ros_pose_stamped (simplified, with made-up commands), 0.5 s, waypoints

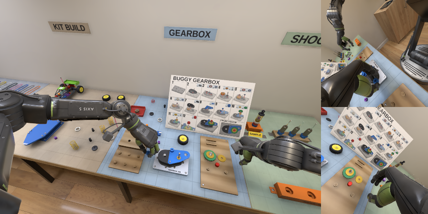R 456 -233 114, -1 -1 -100, 100 0 -1, 30, tips 15 25 124, 24 69 126, 6 69 125, -10 40 66, -21 39 59. L 411 137 97, 1 -1 -100, 20 98 0, 9, tips 15 -36 124, 24 -59 125, 6 -60 125, -10 -42 56, -22 -41 51. Base. Camera 106 17 625, 74 16 -65, 21 -98 0
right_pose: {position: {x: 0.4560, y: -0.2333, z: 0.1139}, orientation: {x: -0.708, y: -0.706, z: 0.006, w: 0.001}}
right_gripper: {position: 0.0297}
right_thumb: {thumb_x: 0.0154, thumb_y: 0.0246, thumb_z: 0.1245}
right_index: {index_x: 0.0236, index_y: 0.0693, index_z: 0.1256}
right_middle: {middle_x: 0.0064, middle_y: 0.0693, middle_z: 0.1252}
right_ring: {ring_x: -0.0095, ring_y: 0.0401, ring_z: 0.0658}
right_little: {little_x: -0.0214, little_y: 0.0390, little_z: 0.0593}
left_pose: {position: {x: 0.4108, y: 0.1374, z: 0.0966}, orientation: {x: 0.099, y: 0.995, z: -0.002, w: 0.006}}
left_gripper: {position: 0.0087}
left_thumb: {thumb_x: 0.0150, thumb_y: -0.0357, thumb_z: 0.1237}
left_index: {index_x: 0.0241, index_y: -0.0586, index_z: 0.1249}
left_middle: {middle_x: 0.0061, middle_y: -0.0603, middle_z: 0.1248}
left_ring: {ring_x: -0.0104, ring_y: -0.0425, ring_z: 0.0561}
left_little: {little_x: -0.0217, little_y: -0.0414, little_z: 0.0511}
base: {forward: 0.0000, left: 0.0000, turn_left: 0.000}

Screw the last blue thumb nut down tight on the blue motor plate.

right_pose: {position: {x: 0.4559, y: -0.2339, z: 0.1136}, orientation: {x: -0.708, y: -0.706, z: 0.005, w: 0.001}}
right_gripper: {position: 0.0301}
right_thumb: {thumb_x: 0.0157, thumb_y: 0.0243, thumb_z: 0.1243}
right_index: {index_x: 0.0237, index_y: 0.0693, index_z: 0.1256}
right_middle: {middle_x: 0.0065, middle_y: 0.0690, middle_z: 0.1256}
right_ring: {ring_x: -0.0096, ring_y: 0.0402, ring_z: 0.0654}
right_little: {little_x: -0.0212, little_y: 0.0391, little_z: 0.0589}
left_pose: {position: {x: 0.4185, y: 0.0481, z: 0.0925}, orientation: {x: 0.098, y: 0.995, z: -0.004, w: 0.007}}
left_gripper: {position: 0.0000}
left_thumb: {thumb_x: 0.0160, thumb_y: -0.0468, thumb_z: 0.1199}
left_index: {index_x: 0.0220, index_y: -0.0516, index_z: 0.1229}
left_middle: {middle_x: 0.0059, middle_y: -0.0548, middle_z: 0.1226}
left_ring: {ring_x: -0.0107, ring_y: -0.0428, ring_z: 0.0559}
left_little: {little_x: -0.0212, little_y: -0.0413, little_z: 0.0511}
